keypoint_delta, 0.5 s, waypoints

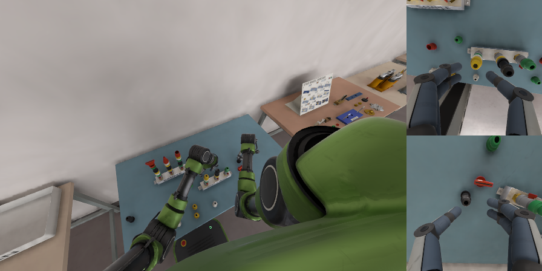R 280 860 479, -9 99 -11, -62 -14 -77, 46, tips 0 -32 145, 12 31 146, -12 31 147. L 21 760 316, -12 99 -7, 90 13 42, 43, tips 0 30 145, 12 -30 146, -12 -31 146. Base. Camera 1788, 0 79 61, 100 0 0

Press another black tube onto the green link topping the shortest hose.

R503532514500500503500501503t500500500i500500500m500500500 L381528452504501501496499497t500501500i500499500m500499500 B500500500
